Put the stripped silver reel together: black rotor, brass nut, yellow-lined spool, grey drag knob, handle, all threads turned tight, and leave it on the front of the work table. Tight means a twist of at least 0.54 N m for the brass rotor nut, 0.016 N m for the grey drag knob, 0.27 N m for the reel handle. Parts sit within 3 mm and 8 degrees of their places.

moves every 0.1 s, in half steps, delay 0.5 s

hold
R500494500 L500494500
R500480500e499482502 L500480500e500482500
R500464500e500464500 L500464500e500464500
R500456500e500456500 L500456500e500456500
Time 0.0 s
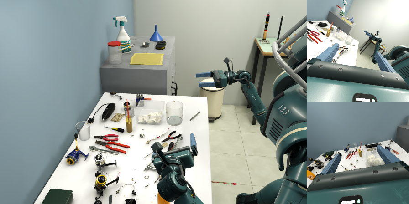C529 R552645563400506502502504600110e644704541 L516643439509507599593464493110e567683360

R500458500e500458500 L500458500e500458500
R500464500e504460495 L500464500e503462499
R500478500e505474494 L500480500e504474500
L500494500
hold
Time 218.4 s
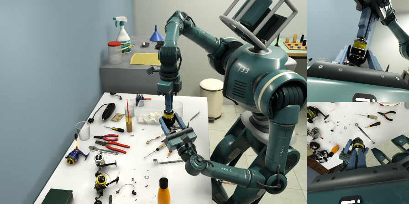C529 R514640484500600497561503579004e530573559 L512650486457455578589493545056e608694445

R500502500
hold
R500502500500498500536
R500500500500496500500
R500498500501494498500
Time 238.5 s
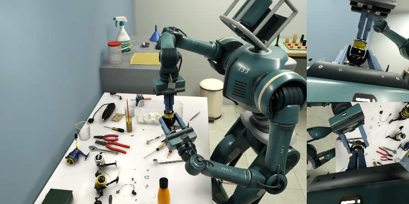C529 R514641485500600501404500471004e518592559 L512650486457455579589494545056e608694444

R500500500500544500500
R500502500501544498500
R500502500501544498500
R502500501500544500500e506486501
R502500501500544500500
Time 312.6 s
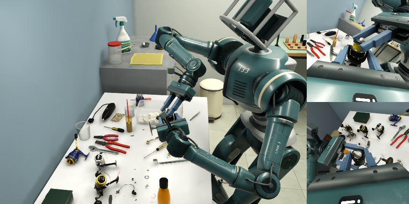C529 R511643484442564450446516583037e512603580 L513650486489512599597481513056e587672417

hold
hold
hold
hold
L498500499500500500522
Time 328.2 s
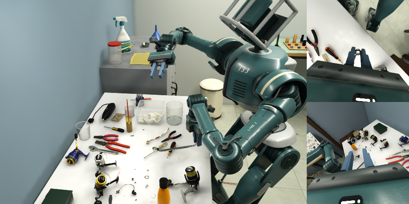C529 R502622522474543413410522537028e539613640 L545690502511599512542506409017e557648424

L458434537546468469500
L456428532546470464500
L456424523545474462500
L453418515546476460500
L447414504545480457500
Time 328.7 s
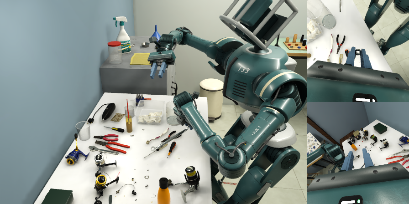C529 R502622522474543413410522537028e539613640 L536675515522580556572526435017e561654423

L444414496544484454500
L442414486544486454500
L441414474544490454500
L438416462545494453500
L436418454545498453500
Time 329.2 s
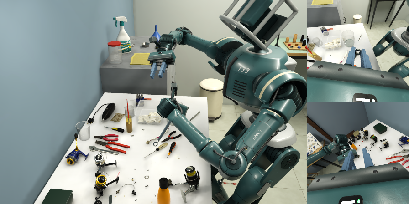C529 R502622522474543413410522537028e539613640 L523653520527537589593515465017e562659427

L432422443545500453500
L432428434544504454500
L434434429542508458500
R500502500500500500497 L438444430540508464500
R498504495 L453458446531506473500
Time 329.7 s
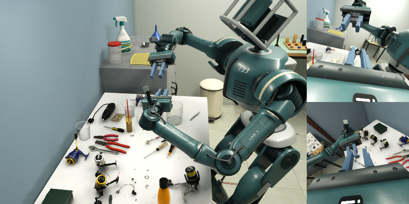C529 R502622522474543413410522537028e539613640 L506630511525484595594483472017e558662434

R496506485 L470476466519504483500
R493512472 L486488482
R490518464 L496496494
R489518462 L500498500500500500500
R491516463
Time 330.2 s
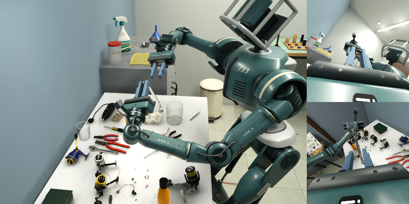C529 R502622521474543413410522538025e538613639 L489614493517443580582463456017e552659442

R492514470
R493510481
R497504492
hold
L500500500501500498500
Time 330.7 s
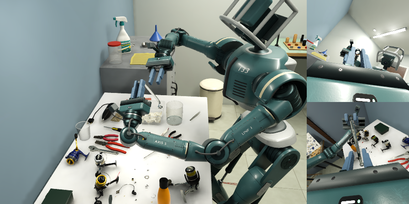C529 R499626512475543413410522537025e531613632 L487612491516440578580462454017e551658443

hold
hold
hold
hold
hold
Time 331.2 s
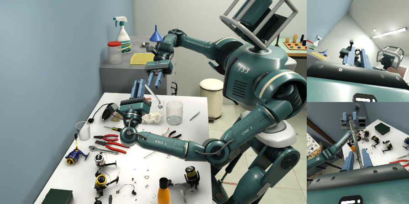C529 R499628509474543413410522537025e529613630 L487612491516439578580462454017e551658443

R500502496500502500495
R498504490
R497506483501500498500
R495506478
R495508478
R494510480
R496508485
R497504492
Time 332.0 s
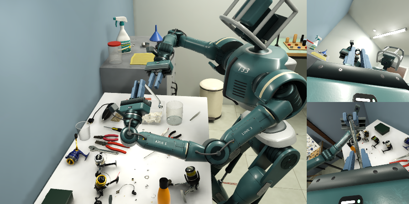C529 R498628508474543414410522538020e527613628 L487612491516439578580462454017e552658442

hold
hold
R500500500502500501480
hold
R500500500500500500500
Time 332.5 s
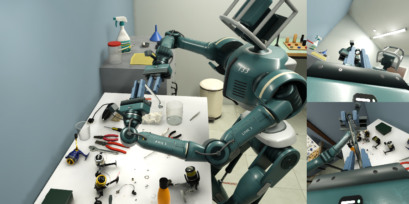C529 R497630503474543414410523538020e524614624 L487612491516439578580461454017e552658442

hold
hold
hold
hold
hold
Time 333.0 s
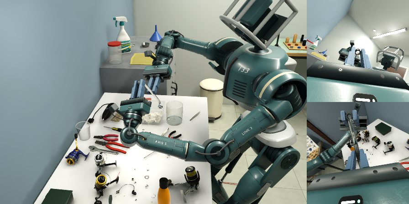C529 R497630503474544414410522538012e524613624 L487612491516439578580462454017e552658442

hold
L500500500500500500519
hold
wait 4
L499502497
L499506493
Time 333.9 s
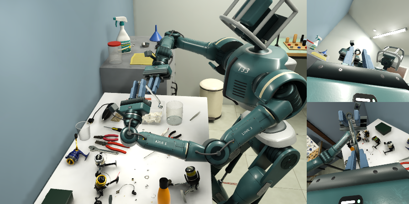C529 R497630503474544414410522538012e524614624 L487612491516440578580461454035e552658442

L497512483
L495520473
L495522464497500501500
L497522456495498502500
R503508499503500499500 L501514447488494503500
R507524499507500499500 L509506435478490505500
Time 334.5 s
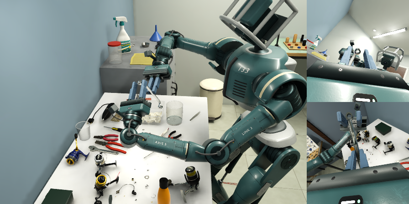C529 R497630503474544414410522538012e524614624 L486614489516439578580461454036e552658442

R515548496516498499500 L514500425471488506500
R523574498525496499500e488496479 L516496419466486506500
R529592499530496497500 L516492417463486507500
R534600503535496497500 L516492415463486507500
R537604507537496496500 L516494417466486506500
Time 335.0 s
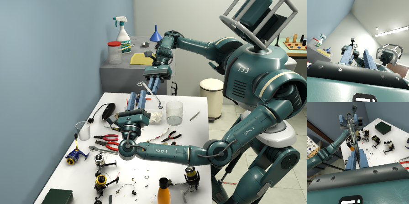C529 R498633502474546415410522539012e524614623 L486618475514448584583459461036e553654435

R538602509537494496500e479502457 L515496418468486507500
R540602513538494494500 L513496431471488506500
R543600516541494493500 L510496452479490503500
R543598521541492493500 L504498473488494501500
R546596524541492493500 L501500489
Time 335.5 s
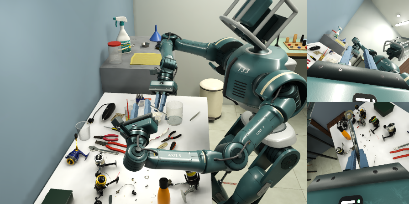C529 R506658503479570431409513541012e519615615 L490617452504479598589456487036e559643418

R548590525539492492500e483510439
R545584526539492492500
R536572522532492493500
R524560516520496494500
R512542508510498498500
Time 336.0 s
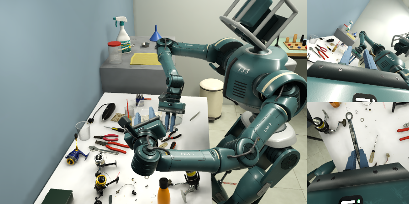C529 R518686507488592462407503537012e513619601 L493616441496496600591458502036e562636413

R505526503
R500512500500500500500
R500504500
hold
hold
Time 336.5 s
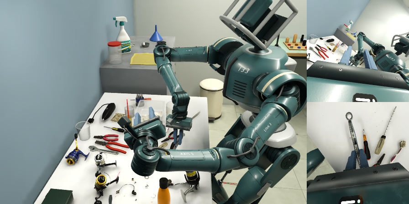C529 R526704512495599485406500533012e511624588 L492616441497496600591458501036e562636413

hold
hold
R500498500
hold
R500498500
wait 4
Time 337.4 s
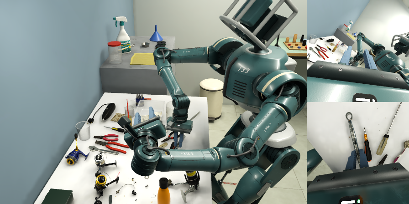C529 R526706512495599485406500533012e511625588 L492616441497496600591458501036e562636413

hold
R500502500
R500506500
R500508500
R500508500
R500510500
R500510500
R500510500
R500508500
R500508500
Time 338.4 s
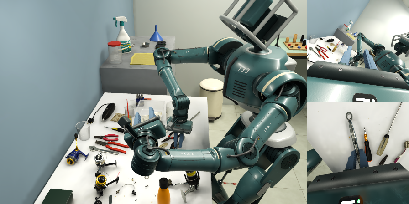C529 R526707512495599485406500533012e511626588 L492616441497496600591458501036e562636413

R500510500
R500512500
R500500500500500500500
hold
hold
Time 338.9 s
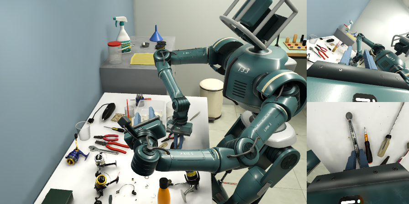C529 R526710512495599485406500533012e511627587 L492616441497496600591458501036e562636413

hold
hold
hold
hold
hold
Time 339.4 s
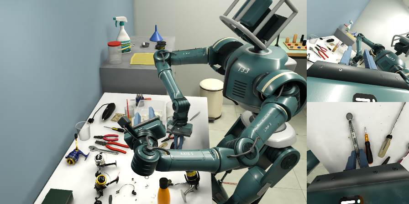C529 R526710512495599486405500533012e511628587 L492616441497496600591458501036e562636413

hold
R499502502497500501500
R499502502496500500500
R500506500495500502500
R501500498500500500500
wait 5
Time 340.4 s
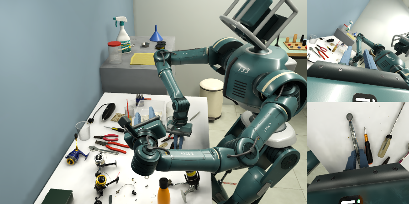C529 R526710512494598483406500533012e511628588 L493616441497496600591458501036e562636413

R500500500497500501500
hold
R500500500500500500500
hold
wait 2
R500500500500500500510
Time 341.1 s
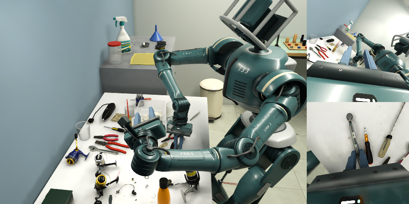C529 R526710512494598483406500533012e511628589 L492616441497496600591458501036e562636413

R500500500500500500509
hold
hold
R500496500
R500486500
R500472500
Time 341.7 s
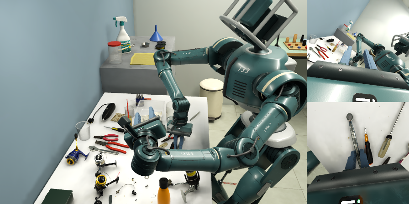C529 R526710512494598483406500533022e511628588 L492616441497496600591458501036e562636413

R500460500
R496444498493500501529
R491428496485500504500
R484414492476500508500
R480402491465500512500e516462568
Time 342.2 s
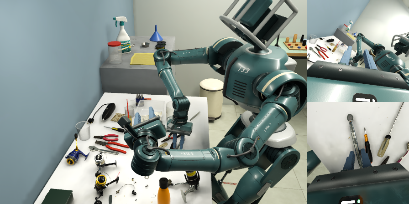C529 R526707512494598483406500533021e511626589 L492616441497496600591458501036e562636413

R477396489460500514500e523466573
R477396489458500513500e527476573
R480414491466500510500
R484436492476500508500
R491466496487500505500
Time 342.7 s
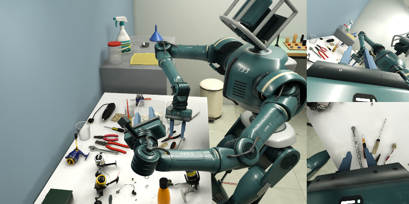C529 R523686510488593466405500533048e513617601 L492616441497496600591458501036e562636413

R496486498493500501500
hold
hold
hold
R500502500
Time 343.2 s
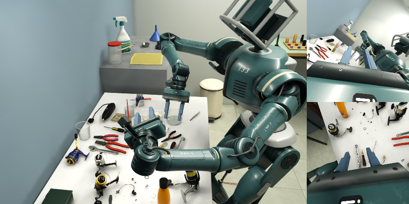C529 R518665509480579442405500533050e519613614 L492616441497496600591458501036e562635413

R500504500
hold
hold
hold
hold
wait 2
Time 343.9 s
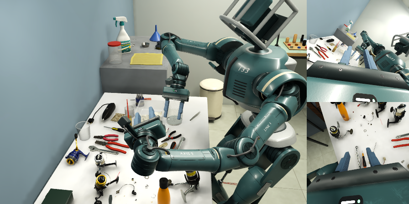C529 R518665508480578441405500533050e519614615 L492616441497496600591458501036e562635413

hold
hold
R500498500
hold
hold
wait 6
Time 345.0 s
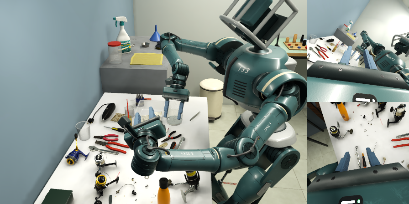C529 R518665508480578441405500533050e519614615 L492616441497496600591458501036e562635413

hold
hold
hold
hold
hold
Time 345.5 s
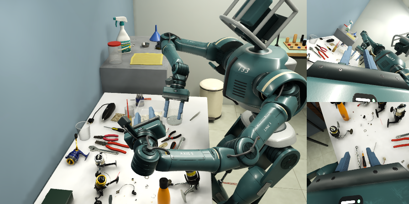C529 R518665508480578441405500533050e519614615 L492616441497496600591458501036e562635413

done
